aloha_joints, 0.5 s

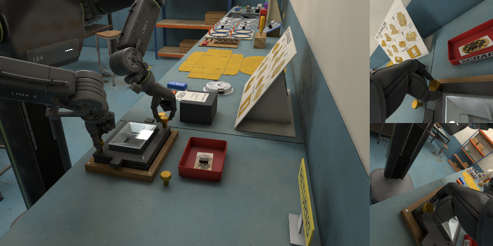R joints 97 47 -115 101 131 -64 -91, 422 -150 76, 0 0 -100, -60 80 0, 13, tips 12 21 104, 13 56 105, 6 37 61, -8 34 55, -18 33 49. L joints 112 3 -131 101 81 -77 143, 499 48 76, 0 0 -100, -67 -74 0, 15, tips 13 -18 104, 13 -54 106, 6 -36 62, -8 -34 56, -18 -33 50. Torso joints 661. Base. Camera 929 -600 473, -43 77 -47, 87 49 -1
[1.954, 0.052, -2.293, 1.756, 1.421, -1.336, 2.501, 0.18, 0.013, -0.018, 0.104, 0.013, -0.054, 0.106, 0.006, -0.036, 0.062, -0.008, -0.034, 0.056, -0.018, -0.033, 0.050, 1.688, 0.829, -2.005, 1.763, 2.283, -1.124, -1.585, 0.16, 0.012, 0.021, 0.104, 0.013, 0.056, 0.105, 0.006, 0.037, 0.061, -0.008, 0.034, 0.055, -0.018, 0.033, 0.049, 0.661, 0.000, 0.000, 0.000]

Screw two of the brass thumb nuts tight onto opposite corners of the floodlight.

[1.914, 0.405, -2.263, 2.017, 0.844, -0.942, 1.812, 0.00, 0.013, -0.034, 0.101, 0.016, -0.040, 0.100, 0.006, -0.036, 0.059, -0.008, -0.034, 0.053, -0.017, -0.033, 0.048, 1.917, 1.019, -2.297, 2.135, 1.687, -0.484, -0.302, 0.00, 0.014, 0.034, 0.101, 0.015, 0.042, 0.101, 0.006, 0.037, 0.056, -0.008, 0.034, 0.051, -0.018, 0.033, 0.047, 0.662, 0.000, 0.000, 0.000]
